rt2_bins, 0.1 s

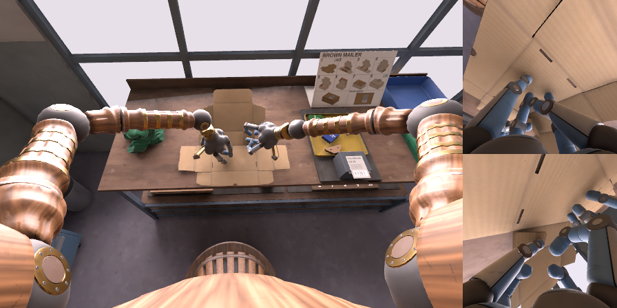R 708 -109 50, 31 68 -67, 28 60 74, 14, tips 0 1 178, 34 0 132, 0 34 132, -35 0 132. L 630 25 31, 1 -26 -96, 0 96 -26, 0, tips 0 -26 162, 32 -5 189, -1 -35 190, -32 -4 190. Base. Head -2 59. Camera 103 -3 909, 52 -2 -86, -3 -100 0

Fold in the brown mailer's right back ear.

0 129 129 127 128 128 128 236 128 128 128 128 128 128 128 128 128 128 128 128 128 128 128 128 128 128 255 128 128 128 128 128 128 128 128 128 128 128 128 128 128 128 128 128
